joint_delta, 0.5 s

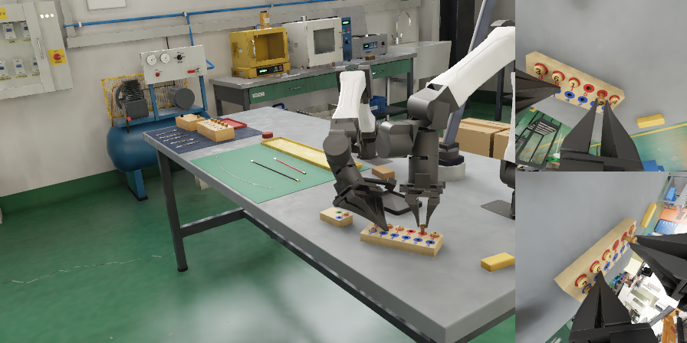R joints 48 49 72 13 62 37, 383 205 28, 9 79 -61, -43 58 69, 0. L joints 8 -1 121 51 102 54, 327 261 45, 17 18 -97, -72 69 0, 13. Camera 953 937 493, -34 -88 -32, -91 39 -11

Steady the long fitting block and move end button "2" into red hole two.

L499503506492498499490
